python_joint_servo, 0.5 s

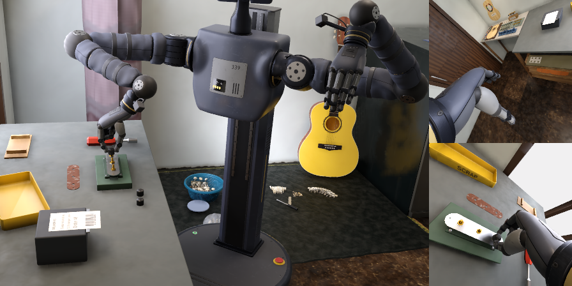R joints 97 49 -108 132 60 -105 137, 432 -240 65, 0 0 -100, 58 -82 0, 7, tips 15 31 124, 16 60 125, 7 44 64, -10 41 57, -21 41 51. L joints 18 91 30 118 97 -100 29, 375 410 346, 0 0 -100, -100 0 0, 96, tips 15 12 123, 21 -106 124, 4 -106 125, -13 -107 122, -28 -104 102. Torso joints 588. Camera 1607 669 740, -83 -39 -40, -45 89 6
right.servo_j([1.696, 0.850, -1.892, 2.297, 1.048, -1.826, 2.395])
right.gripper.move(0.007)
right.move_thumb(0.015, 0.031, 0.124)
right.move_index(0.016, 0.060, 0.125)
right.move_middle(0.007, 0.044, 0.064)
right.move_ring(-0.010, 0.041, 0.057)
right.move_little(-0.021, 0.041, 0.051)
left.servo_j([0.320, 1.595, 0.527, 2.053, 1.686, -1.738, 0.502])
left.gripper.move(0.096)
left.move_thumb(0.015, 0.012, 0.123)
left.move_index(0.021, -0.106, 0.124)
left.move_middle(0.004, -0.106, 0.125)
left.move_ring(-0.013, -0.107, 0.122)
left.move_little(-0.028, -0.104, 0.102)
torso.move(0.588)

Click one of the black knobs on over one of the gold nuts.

right.servo_j([1.699, 0.851, -1.889, 2.297, 1.052, -1.828, 2.393])
right.gripper.move(0.018)
right.move_thumb(0.015, 0.021, 0.124)
right.move_index(0.015, 0.071, 0.126)
right.move_middle(0.007, 0.044, 0.068)
right.move_ring(-0.010, 0.040, 0.060)
right.move_little(-0.021, 0.040, 0.054)
left.servo_j([0.320, 1.594, 0.527, 2.053, 1.686, -1.739, 0.502])
